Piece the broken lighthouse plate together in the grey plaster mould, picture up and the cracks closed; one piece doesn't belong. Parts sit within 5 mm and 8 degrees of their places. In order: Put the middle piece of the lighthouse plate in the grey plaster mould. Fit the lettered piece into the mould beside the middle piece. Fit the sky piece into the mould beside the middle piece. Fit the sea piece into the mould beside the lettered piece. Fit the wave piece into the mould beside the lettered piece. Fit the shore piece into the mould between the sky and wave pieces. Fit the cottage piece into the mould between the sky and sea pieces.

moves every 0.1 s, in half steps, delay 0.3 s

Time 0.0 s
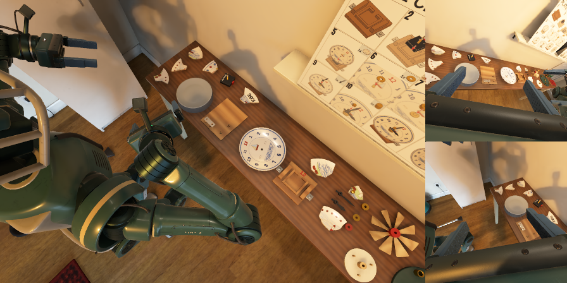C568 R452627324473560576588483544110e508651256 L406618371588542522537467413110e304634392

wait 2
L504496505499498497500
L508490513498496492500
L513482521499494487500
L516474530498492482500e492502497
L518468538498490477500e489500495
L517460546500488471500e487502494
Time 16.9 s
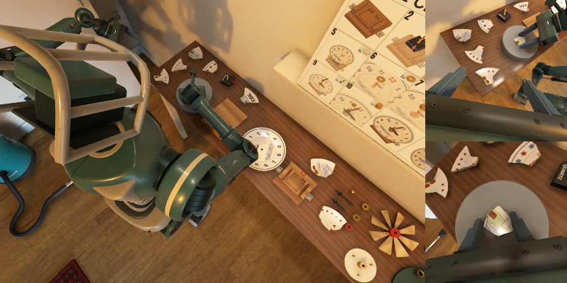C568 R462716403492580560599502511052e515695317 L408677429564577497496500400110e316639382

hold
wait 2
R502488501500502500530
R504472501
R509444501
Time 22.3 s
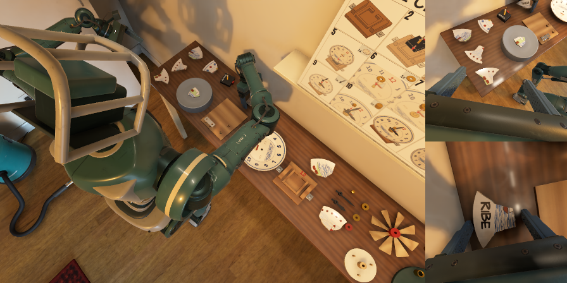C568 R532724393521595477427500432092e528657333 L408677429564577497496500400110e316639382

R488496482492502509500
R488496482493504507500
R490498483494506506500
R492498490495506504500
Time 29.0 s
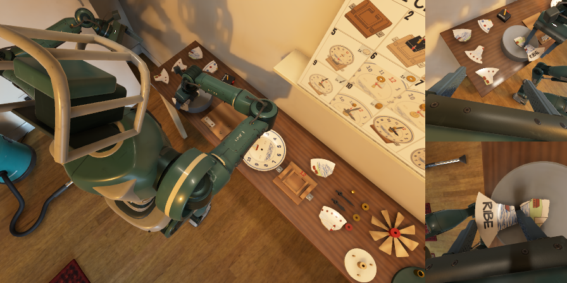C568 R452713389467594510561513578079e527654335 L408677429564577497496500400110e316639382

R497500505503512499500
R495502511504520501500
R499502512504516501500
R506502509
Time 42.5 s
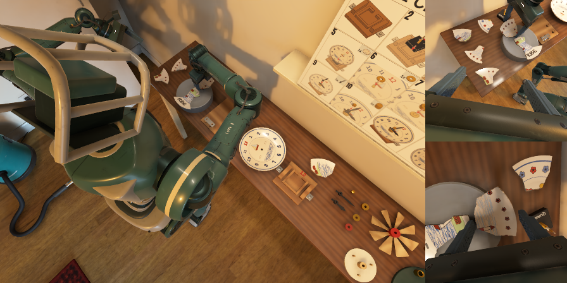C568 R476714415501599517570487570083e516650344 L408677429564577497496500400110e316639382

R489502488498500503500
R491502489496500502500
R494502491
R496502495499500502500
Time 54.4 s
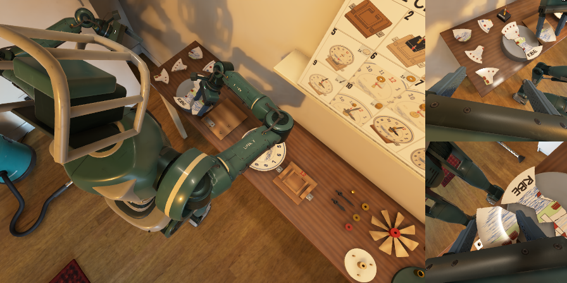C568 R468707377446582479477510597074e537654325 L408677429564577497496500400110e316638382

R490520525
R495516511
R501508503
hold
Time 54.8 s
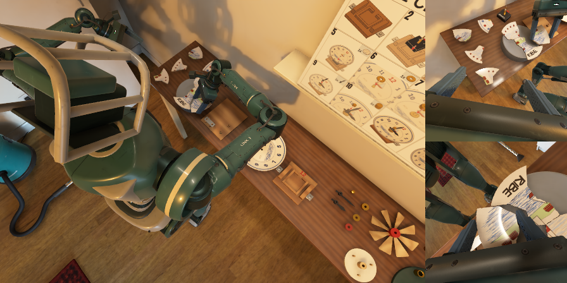C568 R466711382447582478478511597074e532655330 L408677429564577497496500400110e316638382

hold
R500500500
hold
R497506498500496500500
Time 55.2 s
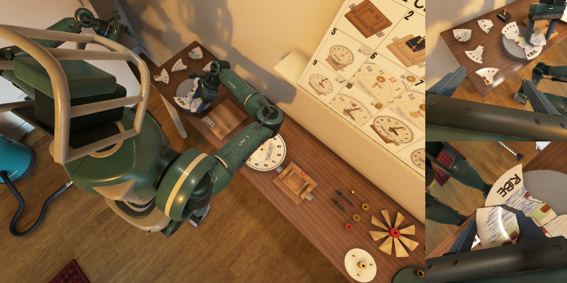C568 R466713384447582479478511597074e531656331 L408677429564577497496500400110e316638382

R494514494498490499500
R493518493498488499500
R494516494
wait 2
R499506497498500499500
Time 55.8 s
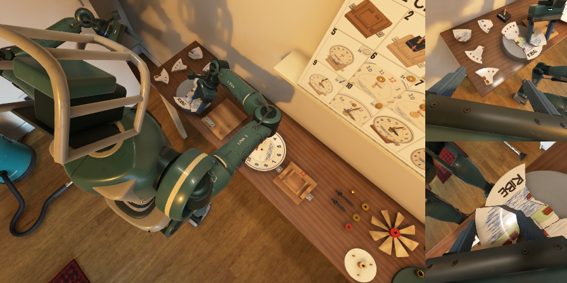C568 R466714383449582476473511596074e529657332 L408677429564577497496500400110e316638382

R499506497498500499510
hold
hold
hold
R499508504498496499500
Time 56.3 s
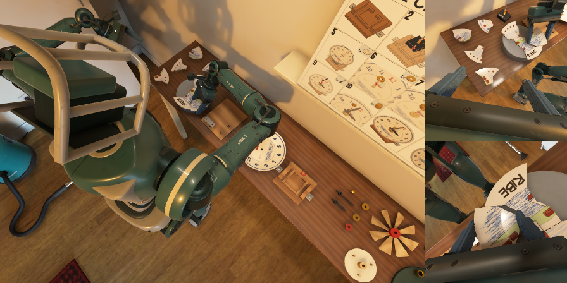C568 R465715383449582476472511595073e529657332 L408677429564577497496500400110e316638382

R504508505498488499500
R506508506499480497500
R507508507499478497500
R504508508501482498500
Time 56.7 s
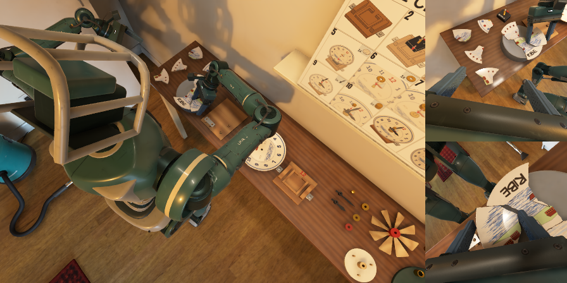C568 R466715383449582475471511595081e529657332 L408677429564577497496500400110e317638382

R499510512
R494510515503498499500
R490510518504500501500
R490512518
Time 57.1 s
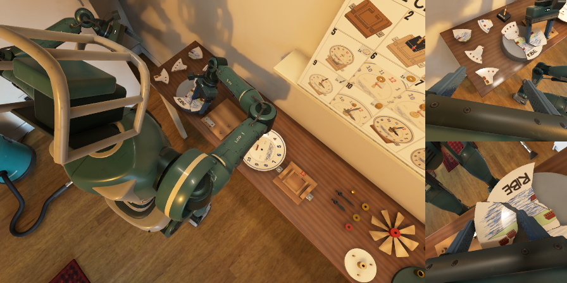C568 R467715384454583469458511590081e526657335 L408677429564577497496500400110e316638382

R493510514502502501500
R493510510
hold
hold
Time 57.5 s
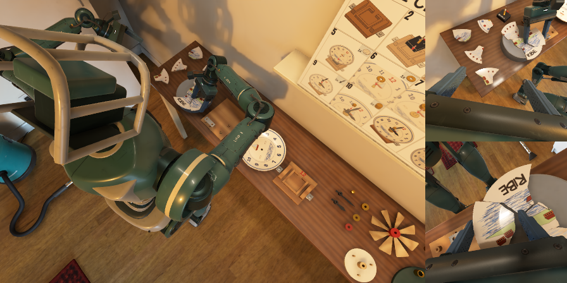C568 R467715386453583470457508590080e524657336 L408677429564577497496500400110e317638382

hold
hold
R495510504
R494510508
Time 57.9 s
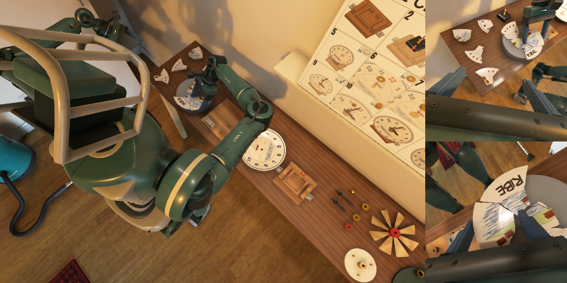C568 R466715387452583471458507590081e524657336 L408677429564577497496500400110e316638382

hold
hold
hold
R497496501
R496480502
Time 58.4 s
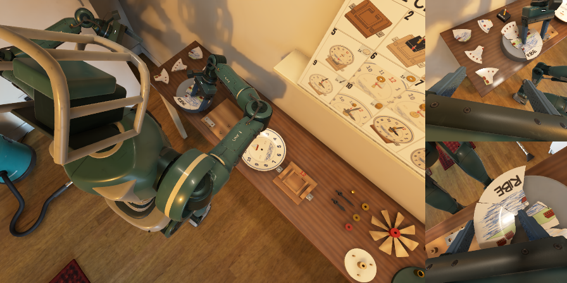C568 R466715388452583471458507590081e523657337 L408676429564577497496500400110e316638382

R495448504
R494424506500504500500
R493426510502526501500
R490438518503550499500
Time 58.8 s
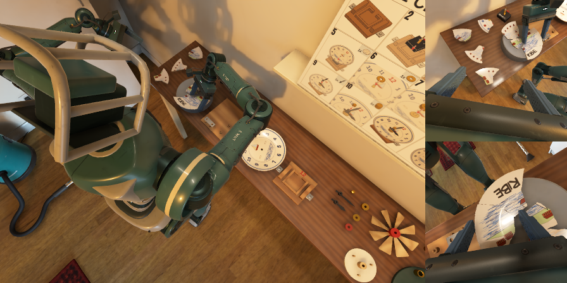C568 R465712388453583471458508590083e523657337 L408677429564577497496500400110e316639382

R490454522503564499500e542472466
R489464524504570501500e541474465
R490474522503572502500e539472464
R493480522504572501500
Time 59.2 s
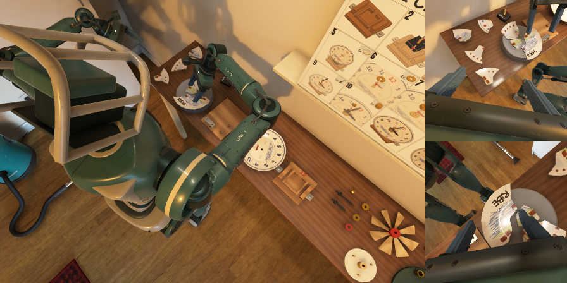C568 R463698391448584484480506598083e528650335 L408677429564577497496500400110e316638382

R495486521503572499500
R497488522503572499500
R497492522504572498500
R498496521504572498500
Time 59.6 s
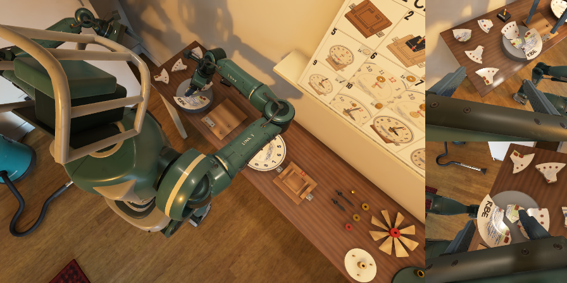C568 R461693396447584515531503595083e535644329 L408677429564577497496500400110e316639382

R498498518504572498500
R500500517503574499500
R503502517502574497500
R506506516502574497500
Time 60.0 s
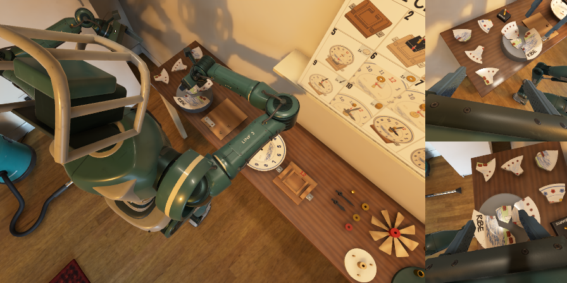C568 R461691400463583541573500568083e537635327 L408677429564577497496500400110e316639382

R505508513502574497500
R505512511501576498500
R505514511501574496500
R504516508501574496500e430510549
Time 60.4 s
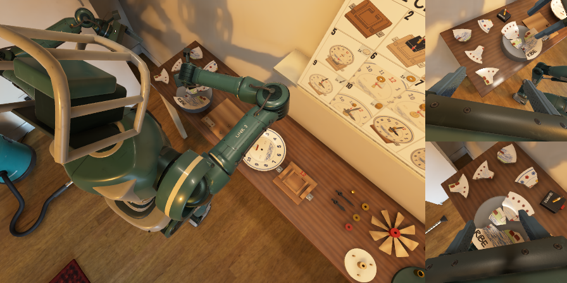C568 R462692403490583555597497522083e531631333 L408677429564577497496500400110e317639382

R504520505501572496500e425510546
R503526502499572497500
R504532501498570496500
R503536499498568496500
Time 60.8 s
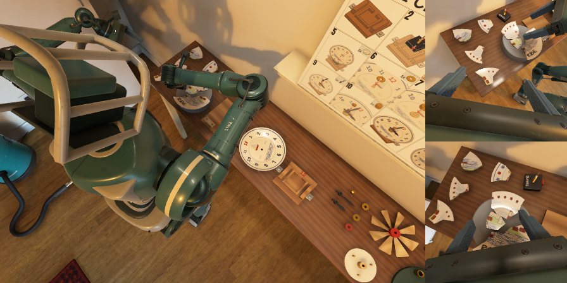C568 R462695405521582553595495470083e518633343 L408677429564577497496500400110e317638382

R501538498499558497500
R501536498498544499500
R502528497498528499500
R501520498500516500500
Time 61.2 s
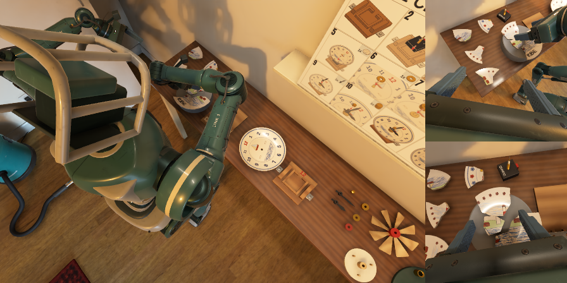C568 R463702405546582535569492428083e504639350 L408677429564577497496500400110e317639382

R501510498
R500504500500502500500
hold
hold
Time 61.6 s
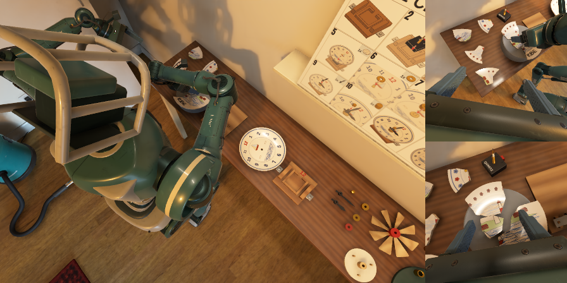C568 R463707405552582525554492416083e497644352 L408677429564577497496500400110e317639382

R499514502
R499526502503498499500
R497530501503496499500
R497524501
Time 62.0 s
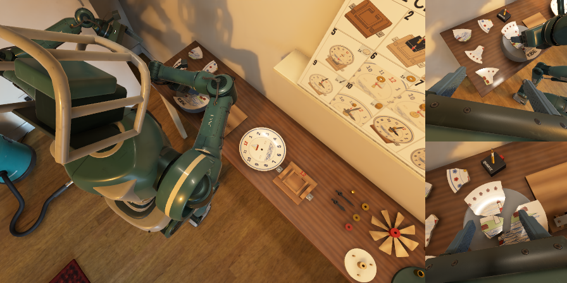C568 R463708405552582525554491416083e496645352 L408677429564577497496500400110e317639382

R500520500
R501514498
R504508493
R508502488
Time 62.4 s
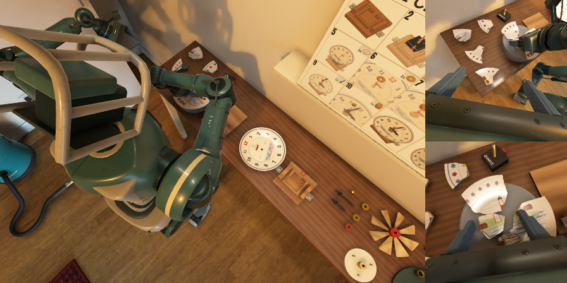C568 R463713405552581527555492417083e496647352 L408677429564577497496500400110e317639382

R512502486
R509500487
R509500487
R508500488
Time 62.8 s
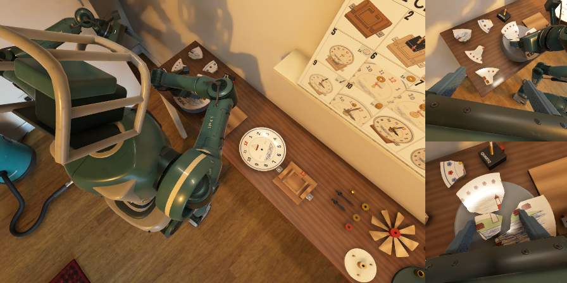C568 R464715403552581527555492417083e497648352 L408677429564577497496500400110e316639382

R507502490
R504500493
hold
R501500498
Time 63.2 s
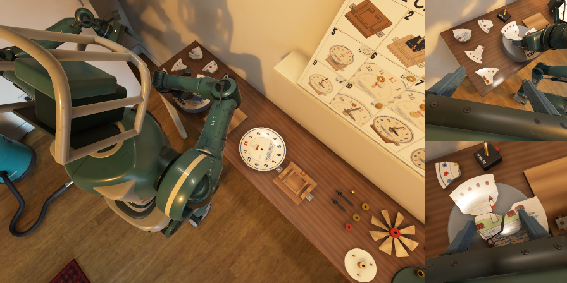C568 R466715401552581527555492417083e500648351 L408677429564577497496500400110e316639382

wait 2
R500488500 L503502502502494501475
R503470499 L508504506501486503500
R508446496 L522510515501474506500
R517426490 L535516524502464508500
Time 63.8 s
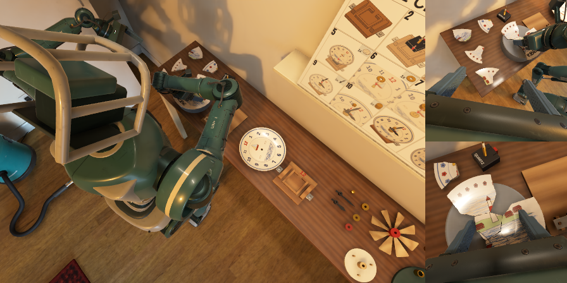C568 R466715400552581527555492417083e501648351 L408677429564577497496500400110e316639382

R533410479501496498500 L551524532502456511500
R553402468501492498500e567416468 L561528539502450511500
R568406457501488498500e577404453 L567532540501448513500
R577416451503486499500e586416437 L569532541499448512500
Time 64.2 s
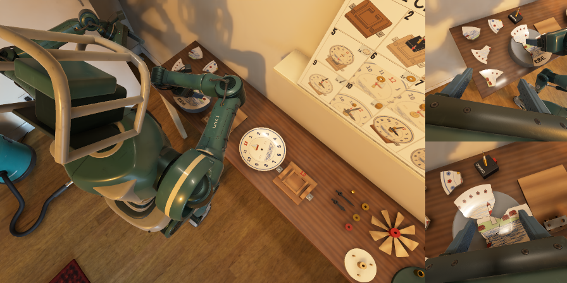C568 R468705399552581527555492417083e504642350 L412679432561579508512501401085e318639385

R584428448502482501500e594444421 L569534541499446512500
R588436448502482501500 L567534540498448511500
R596444451503482499500 L567536540498448511500e604504561
R601450455503480499500 L567538540496448509500e611500553
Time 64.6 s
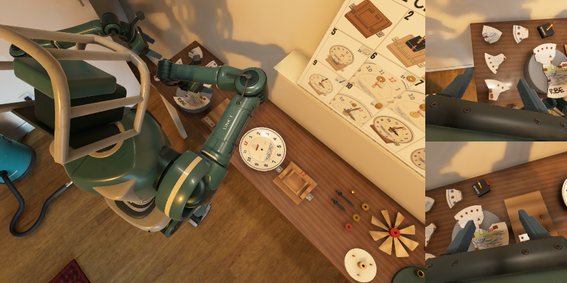C568 R481686391550580533562493422083e519625341 L425685440546584528546504411085e331640398

R603460459503480499500 L565538539495448511500e620504545
R606468458503480499500e574518362 L564540538493448510500
R608474455503480499500 L562542537493448510500
R608482447502482501500 L561544534493450507500
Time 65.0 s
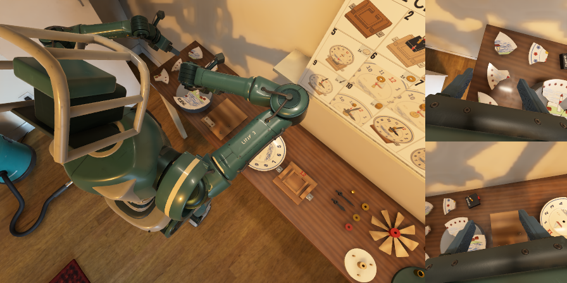C568 R500673380544580541573495431083e539618319 L439693449527588539575506434085e352641411

R605486441503482499500 L560546533491448506500
R601490436503482499500 L555546533491450506500
R599496432503480499500 L545544526491454506500
R595502427502480501500 L534540521493462503500
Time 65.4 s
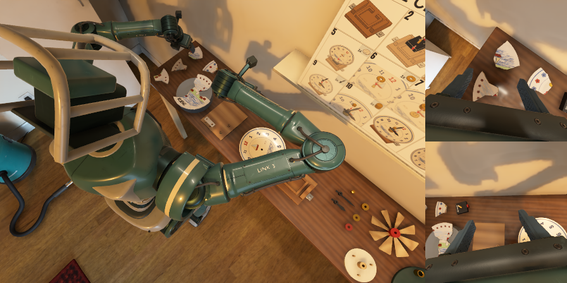C568 R522668371537579549582497443083e553623289 L452702457506591540593510465085e378644416

R585512420502480501500 L518532512494472501500
R570522417504478501500 L507524507496482499500
R539534425503480499500 L502514504497490501500
R511538440502484501500
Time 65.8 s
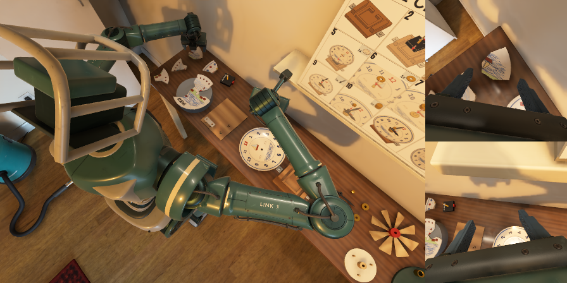C568 R543667357529578555589498455083e552632256 L462711463489594533599512497085e401649413

R497536464500490500500 L499500502
R496528485500494500500
R498518496e493508493
Re498508499
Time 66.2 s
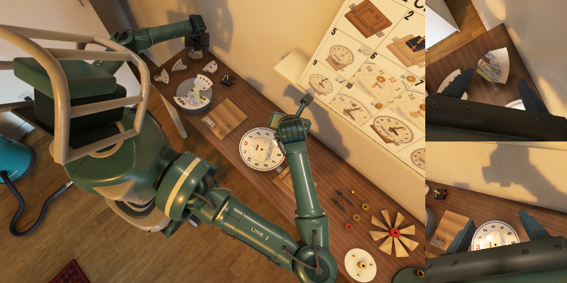C568 R552673342521577561595500468083e542640234 L463714464486594530599513506085e407651411

hold
hold
L494518506
L488534511500498500500
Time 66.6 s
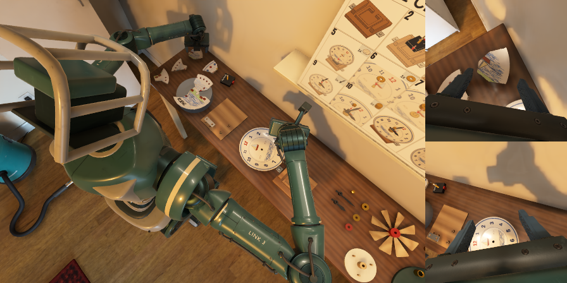C568 R552677340519577561595500470083e540641231 L463714464486594530599513505085e406651411

L487542513
L489534512501498498500
L493524507
L498514503
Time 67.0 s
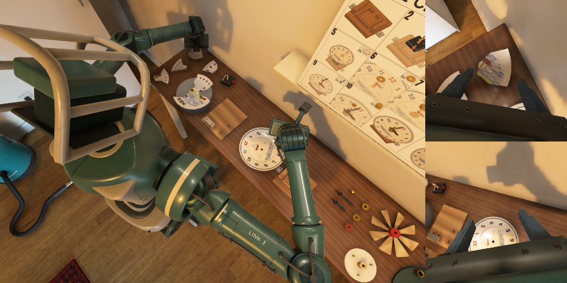C568 R552677340519577561595500470083e540641231 L461717465486594530599513506085e406653411

L501508498
hold
hold
L500502500500500500484
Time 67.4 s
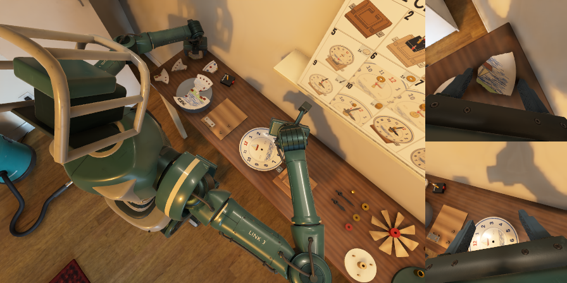C568 R552677340519577561595500470083e540641231 L460723467486594530599512507085e407655410

hold
hold
hold
hold
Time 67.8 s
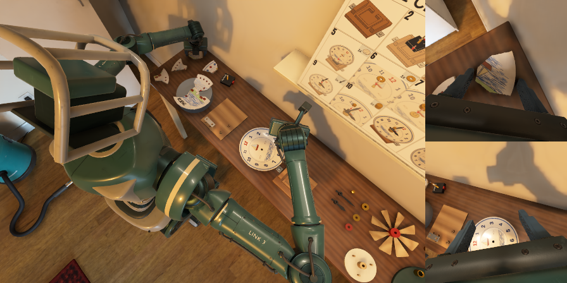C568 R552677340519577561595500470083e540641231 L460723467487594530599512507077e407655410

L500500500499500502495
hold
hold
L498488499
L497474498
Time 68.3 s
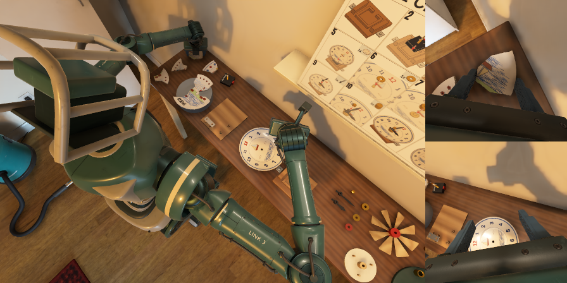C568 R552677340519577561595500470083e540641231 L460723467486594530599512507072e407656410

L494456491501508498500
L493448481501518498500
L490446472501538498500
L490456464499554497500
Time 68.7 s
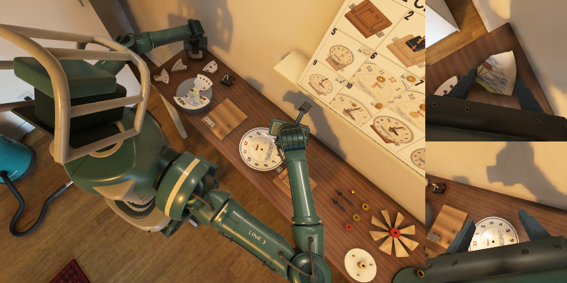C568 R552677340519577561595500470083e540641231 L460721467486594530599513507072e406654411

L490462462499564494500
L488470461497568493500
L489476459496570495500
L489480459498570496500
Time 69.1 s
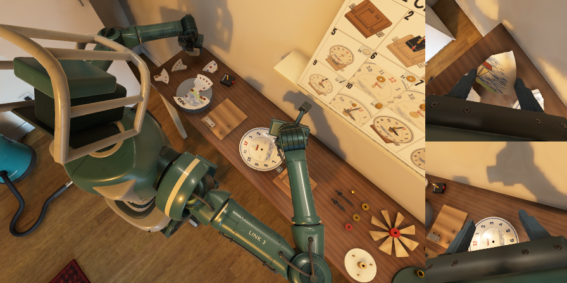C568 R552677340519577561595500470083e540641231 L458711461495594533598511483072e393649415

L489484459498568496500
L488488458495568497500
L489490456495570497500
L489490456495570497500
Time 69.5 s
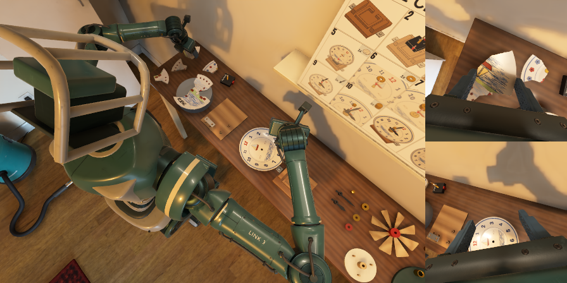C568 R552677340519577561595500470083e540641231 L456705453515594530578507438072e377647416

L486492457494570498500
L484494456494570498500
L484494456494570498500
L483496454493570500500
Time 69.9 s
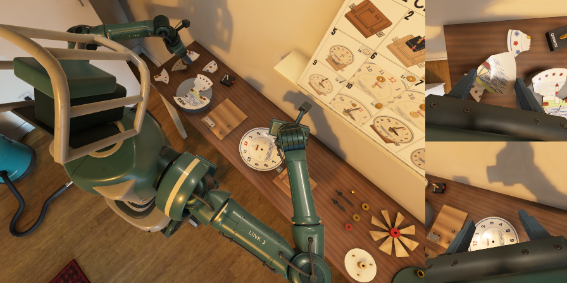C568 R552677340519577561595500470083e540641231 L454702443530594516539503408072e366647415

L481496456494572501500
L482498459494572501500
L480500458493570503500e506498502
L480502458493570503500e512496503
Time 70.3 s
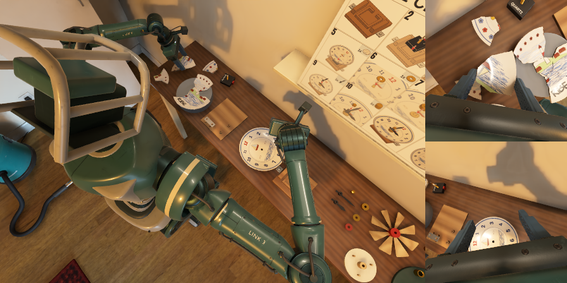C568 R552677340519577561595500470083e540641231 L450701434534594495489499401072e362647414

L479502459495570504500
L478502461495572504500
L478502461495572504500
L479504464497572505500
